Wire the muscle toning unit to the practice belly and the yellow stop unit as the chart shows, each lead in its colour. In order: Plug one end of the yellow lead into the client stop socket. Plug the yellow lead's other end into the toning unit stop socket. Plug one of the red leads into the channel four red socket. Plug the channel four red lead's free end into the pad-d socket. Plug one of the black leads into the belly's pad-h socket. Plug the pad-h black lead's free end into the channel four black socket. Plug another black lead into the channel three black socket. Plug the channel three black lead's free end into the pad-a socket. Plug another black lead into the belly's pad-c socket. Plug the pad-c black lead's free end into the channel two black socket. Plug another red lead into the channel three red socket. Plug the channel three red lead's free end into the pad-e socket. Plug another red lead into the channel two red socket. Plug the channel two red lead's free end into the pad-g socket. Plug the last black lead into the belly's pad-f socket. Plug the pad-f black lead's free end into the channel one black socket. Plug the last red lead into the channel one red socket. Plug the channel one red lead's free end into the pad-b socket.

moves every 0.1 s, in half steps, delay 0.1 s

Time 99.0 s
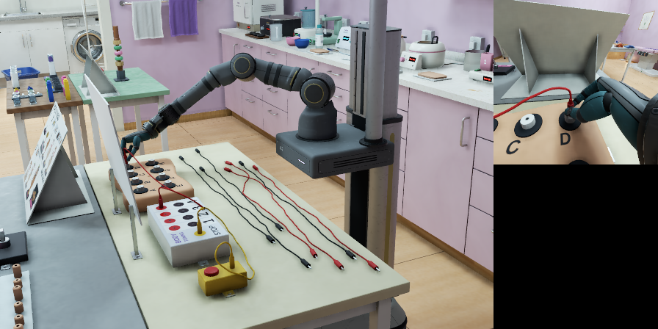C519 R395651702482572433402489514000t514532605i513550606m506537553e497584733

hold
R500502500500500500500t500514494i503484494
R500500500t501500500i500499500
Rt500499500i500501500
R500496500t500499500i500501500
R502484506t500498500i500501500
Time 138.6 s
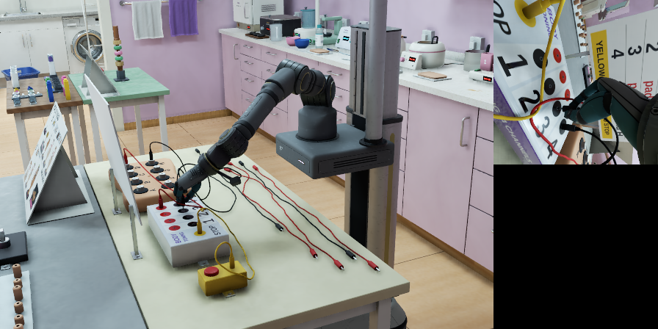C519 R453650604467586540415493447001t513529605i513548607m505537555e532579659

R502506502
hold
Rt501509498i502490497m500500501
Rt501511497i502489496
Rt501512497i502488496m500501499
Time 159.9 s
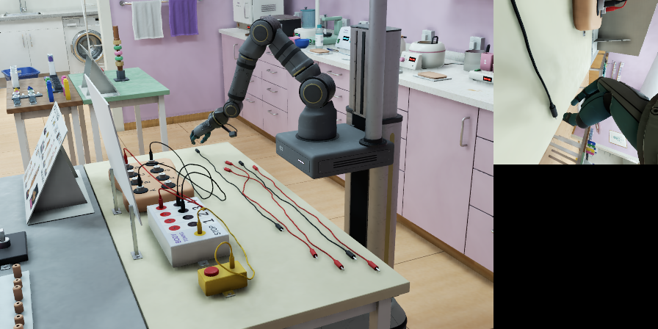C519 R449660770473573563408500461010t513524604i513555605m506537562e516555734

R493530516528502511500
R496546514528502511500
R498552510524502509500
R500546506
R500536502
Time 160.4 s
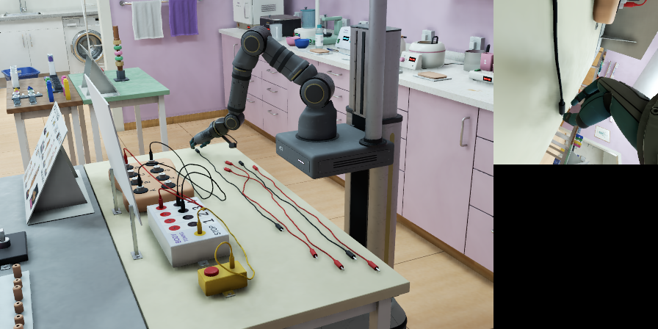C519 R448668773470561574407500462010t513524604i513555605m506537562e507564732

hold
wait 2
Rt500502500i500497500
Rt501504500i501495500
Ri501494500
R500502500t501504500i501493500
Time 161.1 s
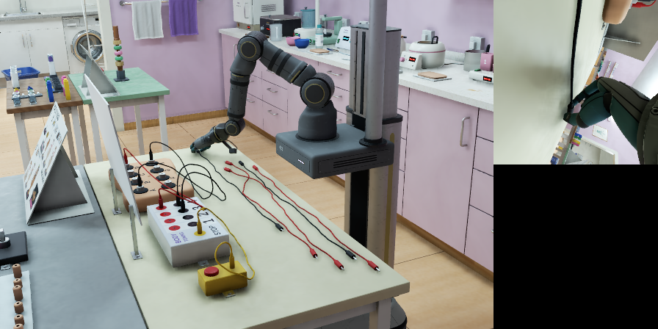C519 R448670773470560574407500462007t512526604i513554606m506537562e505566732

Rt500504500i501493499
Rt500504500i501492499
Rt500502500
Rt500503499i501492498m500500499
Rt501508497i502488496m500500497
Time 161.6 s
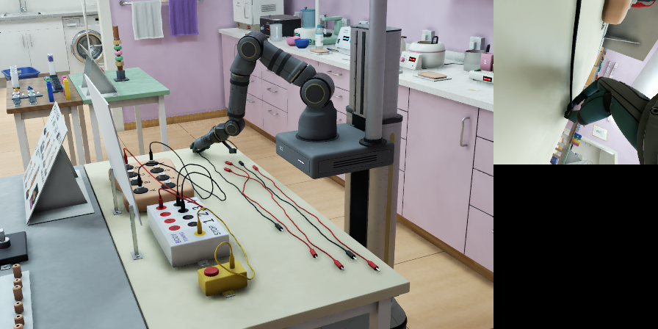C519 R448670773470560574407500462002t512528605i513550607m506537562e505566732

Rt502512496i503485494
Rm500500497
Rt501513496i502485495m500500497
R502500500i502485495
R502486498m500500497
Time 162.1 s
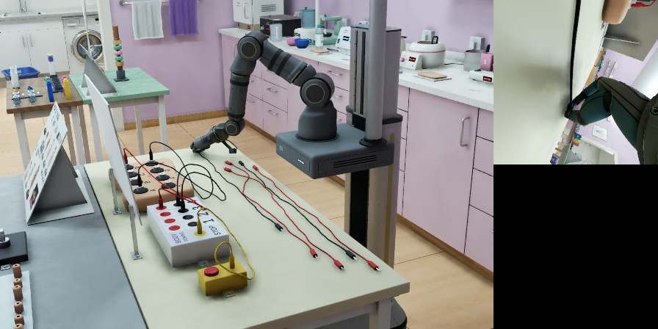C519 R448670773470560574407500462001t513529604i513549606m506537558e505566732

R500466494e520470497
R499430476492504500500t501510497i502487495m500500498e545440484
R498400454482510501500t501507498i501491497m500500498e569414470
R497380426464520503500t501506498i501493497
R495376404450526504500t501507498
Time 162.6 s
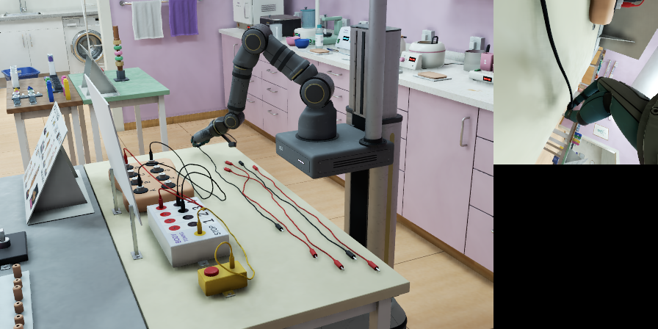C519 R448659768472564572406498465001t512528605i513548606m506537555e515554728

R488384386438530504500t501509497i501491497
R482394375430530504500t502510497i502490497
R473406365426526501500t502511496i502489496m500501499
R465416363426520501500t502512496i502487495
R455430358426512499500t501513496i502486495
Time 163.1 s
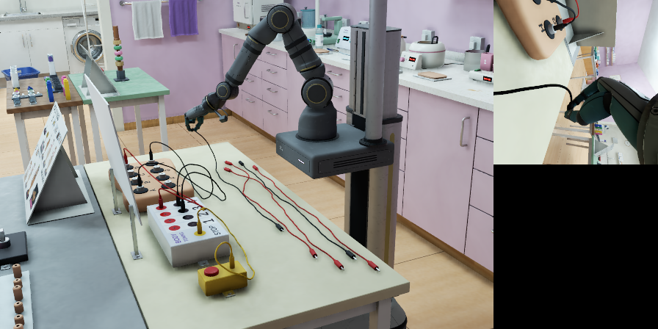C519 R446638744482589542402485489001t513529604i514548606m506538554e534541718

R445440360428508497500m500500499
R431450359426506493500
R421458363426508493500t502513496
R409470369424514493500
R398478376424520493500e426538485
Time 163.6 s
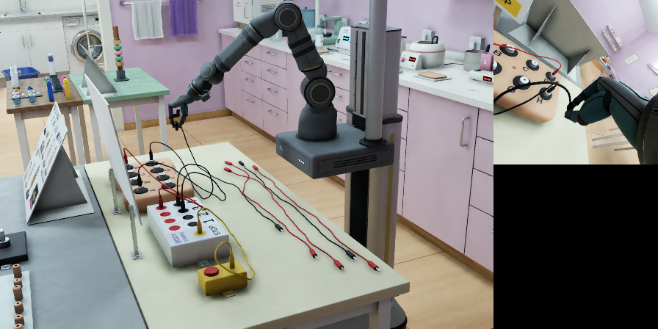C519 R434627713486599493401487503001t513529604i513548606m506538553e530542714

R388488384422526495500e414550487
R380498394426528497500e408562487
R377510410436528500500
R382522428448524502500
R410536451468516503500
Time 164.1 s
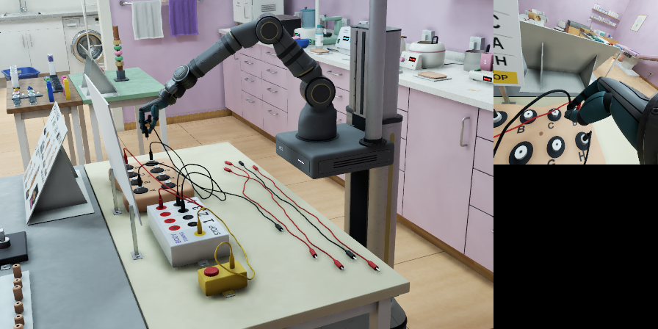C519 R411625689485584448403498525001t513529604i513548606m506538553e512555710

R439548474
R468558491
R486566500
R496568504500502500500t502511496i502489496
R502566504t501507498i501493498
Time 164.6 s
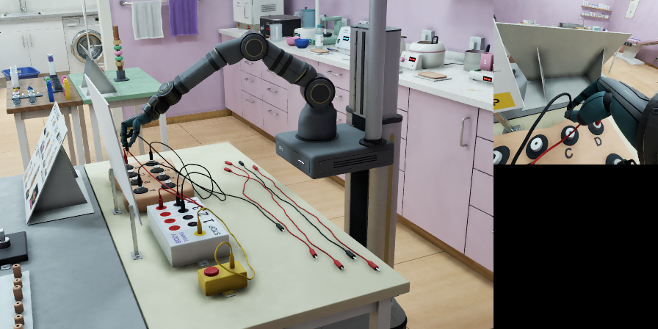C519 R401636683481578440405500530002t513529604i513548606m506538553e504565713

R504552506i501494498m500500501
R506536506m500499502
R506518506
Rt500506498i501492497
hold
